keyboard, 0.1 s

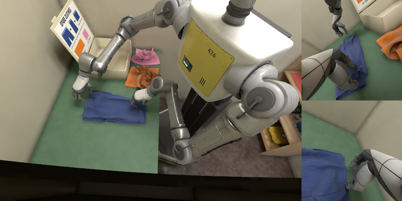R -372 795 483, 0 100 0, -62 0 -79, 43, tips 14 21 134, 25 80 136, 6 81 135, -11 81 132. L -34 807 453, 0 100 0, 100 0 3, 43, tips 14 -21 134, 25 -80 136, 7 -80 135, -11 -81 132. Base. Camera 1654, 3 87 50, 100 -3 0

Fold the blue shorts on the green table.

R> d1 w4 e2 x1 L> r1
